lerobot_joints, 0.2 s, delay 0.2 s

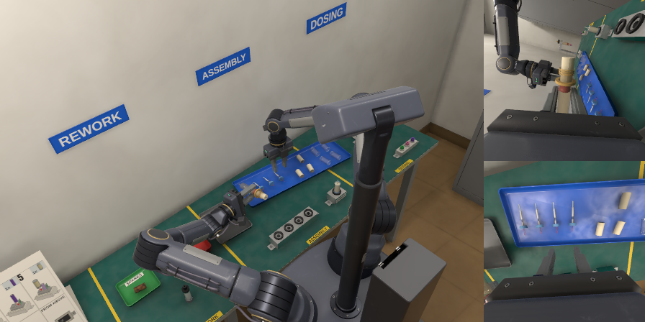R joints 29 45 45 86 -52 74 -143, 517 -237 931, -4 1 -100, -11 -99 0, 36. L joints 26 65 34 105 70 42 -60, 472 -63 951, 13 -99 -1, -16 -1 -99, 24. Torso joints 512. Base. Camera -320 489 1985, 62 -41 -67, -62 -78 -10
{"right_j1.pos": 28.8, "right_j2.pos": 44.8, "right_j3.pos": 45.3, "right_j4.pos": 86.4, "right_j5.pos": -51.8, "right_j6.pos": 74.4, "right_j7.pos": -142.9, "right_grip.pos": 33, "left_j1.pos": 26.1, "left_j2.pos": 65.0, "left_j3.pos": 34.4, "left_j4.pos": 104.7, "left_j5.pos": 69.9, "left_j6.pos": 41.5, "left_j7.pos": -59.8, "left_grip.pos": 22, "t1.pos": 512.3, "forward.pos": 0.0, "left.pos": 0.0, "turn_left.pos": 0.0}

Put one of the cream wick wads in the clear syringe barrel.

{"right_j1.pos": 30.9, "right_j2.pos": 51.0, "right_j3.pos": 40.2, "right_j4.pos": 84.2, "right_j5.pos": -57.0, "right_j6.pos": 66.1, "right_j7.pos": -141.4, "right_grip.pos": 33, "left_j1.pos": 26.2, "left_j2.pos": 65.0, "left_j3.pos": 34.5, "left_j4.pos": 104.7, "left_j5.pos": 69.8, "left_j6.pos": 41.6, "left_j7.pos": -59.8, "left_grip.pos": 15, "t1.pos": 512.3, "forward.pos": -0.1, "left.pos": -0.1, "turn_left.pos": 0.0}
